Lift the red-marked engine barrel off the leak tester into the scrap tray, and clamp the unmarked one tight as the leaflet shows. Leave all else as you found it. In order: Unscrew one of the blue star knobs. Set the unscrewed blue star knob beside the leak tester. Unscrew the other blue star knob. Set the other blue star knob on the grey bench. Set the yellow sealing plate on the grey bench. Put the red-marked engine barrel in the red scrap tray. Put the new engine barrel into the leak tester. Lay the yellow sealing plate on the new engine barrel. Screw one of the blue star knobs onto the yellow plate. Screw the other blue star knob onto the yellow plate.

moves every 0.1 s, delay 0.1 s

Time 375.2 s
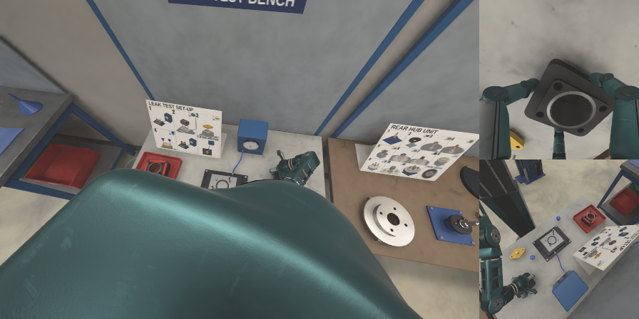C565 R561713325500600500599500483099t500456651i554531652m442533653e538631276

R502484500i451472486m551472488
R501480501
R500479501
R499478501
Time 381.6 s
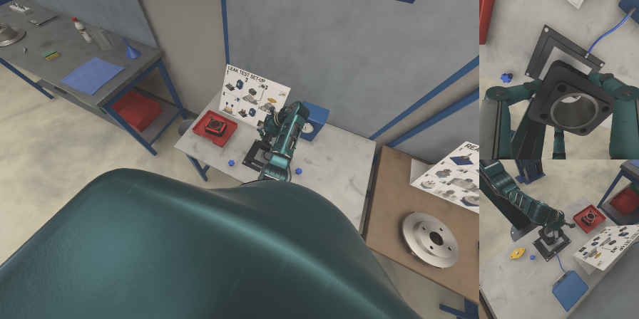C565 R540671357502600498587497451095t500461651i554531652m442533653e528626290

R497501498
R498501499499500498500
R499501499
R500501498
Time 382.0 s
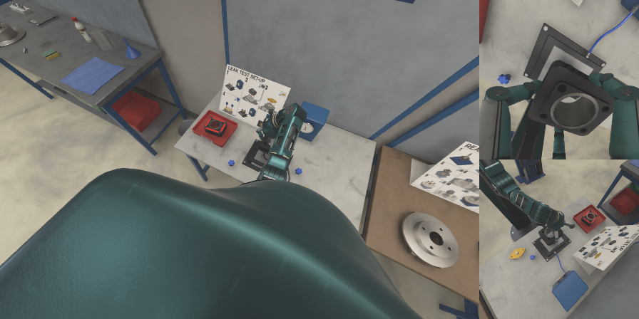C565 R540674357502600497587497451095t500461651i554531652m442533653e528626290

R500501498
R500499498
R499498497
hold
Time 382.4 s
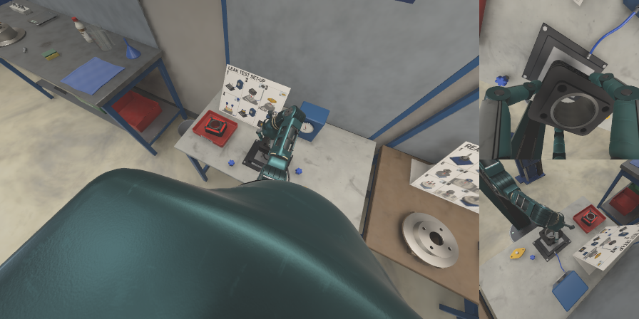C565 R540677357502600498587497452095t500461651i554531652m443533653e528627289

hold
hold
R500502497
R500511497
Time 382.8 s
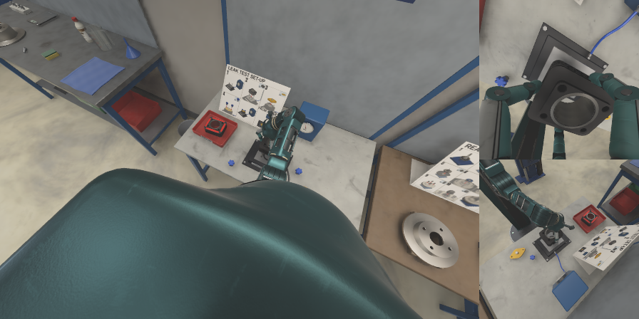C565 R539679357502600498587497452095t500461651i554531652m443533653e528627289

R500517497
R500518498
R500520497
R500518497
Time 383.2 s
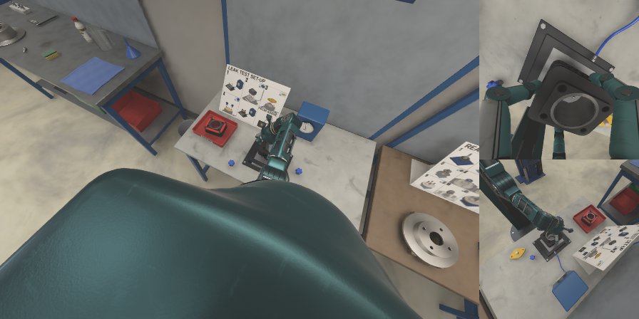C565 R539689357502600498587497452095t500461650i554531652m443533653e528627289

R500516497
R500512497
R500508497
R500503497
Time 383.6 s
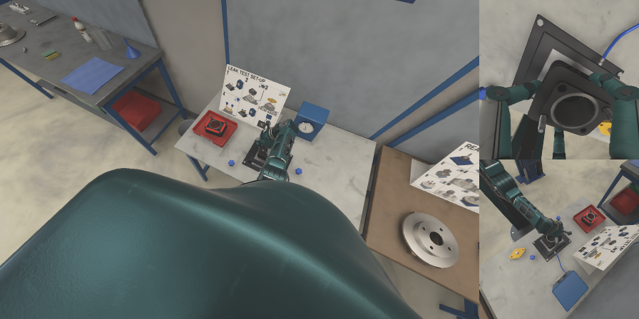C565 R539697357502600498587497452095t500461650i554531652m443533653e528626290

R500498497
hold
hold
R500501497500500500500t500509498i474485498m527485499
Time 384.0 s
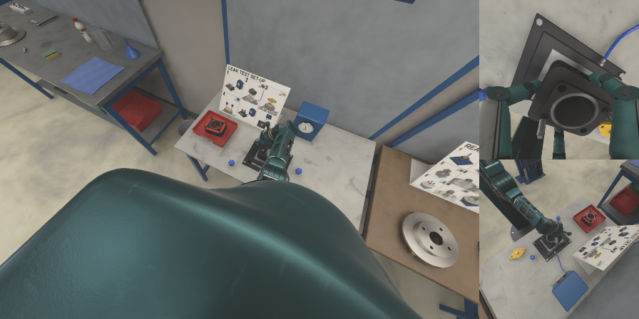C565 R540698358503600498587497452095t500461650i554531652m443533653e528626290

R500500497t500499500i500500501m500500501
Ri501500500m499500500
Rt500499500i501500500m499501500
R500501498t500499500m499500500
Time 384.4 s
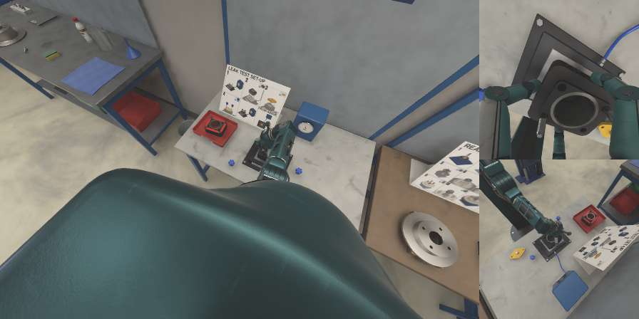C565 R540698358502600499587497452101t500459651i557533652m440535653e528626291

R500501498499500500500t500498500i501500500m499501500
Rt500486501i506504500m493504500
R500499498t500470501i512507500m488507500
R500493499i514508499
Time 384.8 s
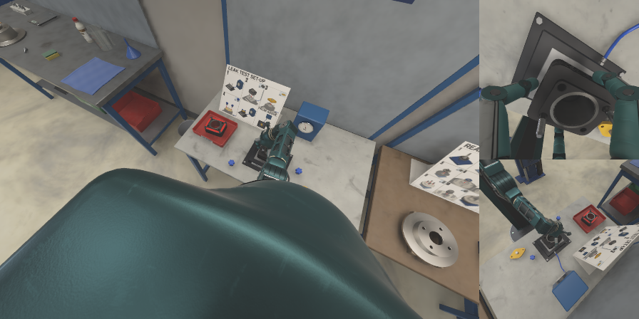C565 R540698358502600498588497452122t500443652i563537653m433539653e528626291

R500486500t500485500i506504500
R500483500i499500500m500500499
R499484500i495497500m502499500
R499490499i495497500m503498500
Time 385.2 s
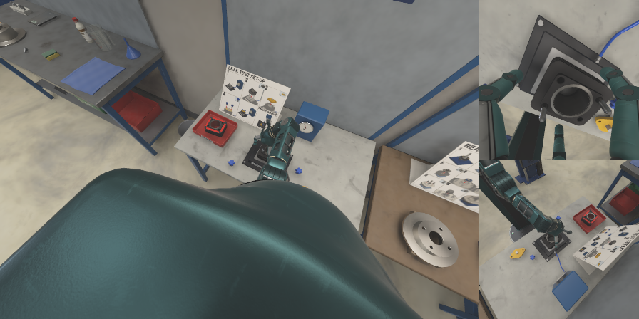C565 R540692358503600498587497452140t500428652i569540653m428541652e528627290

Ri496498500m503498500
Ri497498500m504498500
Rm503498500
Rm503498500
Rm503498500
R500496500t500501500i497498500
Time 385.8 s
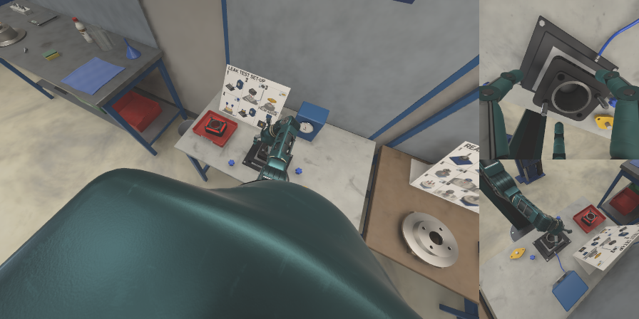C565 R540690358502600498587497452130t500428653i563536652m435538653e528627290

R501487500500501500500t500506500i492495500m506497500
R504478497500502500500t500510500i490494500m510494500
R512472487500505500500t500509500i490494500m510494500
R522472476500507501500t500507500i490494500m510494500
